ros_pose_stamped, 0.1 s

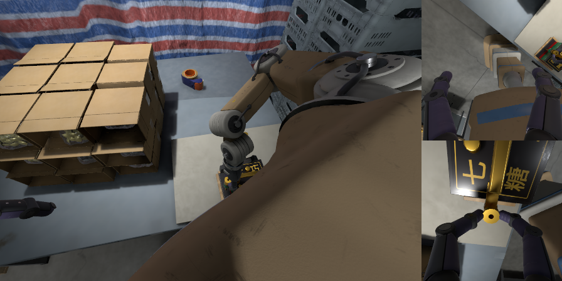R 169 -276 154, 1 0 -100, -85 53 0, 21, tips 0 -20 145, 0 18 146. L 254 128 548, 0 0 -100, 0 -100 0, 126, tips 0 75 146, 0 -74 147. Base. Head -48 56. Camera 62 -54 775, 37 -42 -83, -74 -67 0
right_pose: {position: {x: 0.1690, y: -0.2763, z: 0.1538}, orientation: {x: -0.486, y: 0.874, z: 0.000, w: 0.004}}
right_gripper: {position: 0.0207}
right_thumb: {thumb_x: 0.0000, thumb_y: -0.0198, thumb_z: 0.1455}
right_index: {index_x: 0.0000, index_y: 0.0175, index_z: 0.1461}
left_pose: {position: {x: 0.2536, y: 0.1277, z: 0.5481}, orientation: {x: -1.000, y: 0.000, z: 0.001, w: 0.000}}
left_gripper: {position: 0.1261}
left_thumb: {thumb_x: 0.0000, thumb_y: 0.0746, thumb_z: 0.1460}
left_index: {index_x: 0.0000, index_y: -0.0740, index_z: 0.1466}
base: {forward: 0.0000, left: 0.0000, turn_left: 0.000}
head: {pan: -0.839, tilt: 0.977}

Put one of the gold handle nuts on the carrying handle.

right_pose: {position: {x: 0.1691, y: -0.2769, z: 0.1482}, orientation: {x: -0.486, y: 0.874, z: 0.000, w: 0.004}}
right_gripper: {position: 0.0062}
right_thumb: {thumb_x: 0.0000, thumb_y: -0.0024, thumb_z: 0.1386}
right_index: {index_x: 0.0000, index_y: -0.0072, index_z: 0.1353}
left_pose: {position: {x: 0.2537, y: 0.1279, z: 0.5481}, orientation: {x: -1.000, y: 0.000, z: 0.001, w: 0.000}}
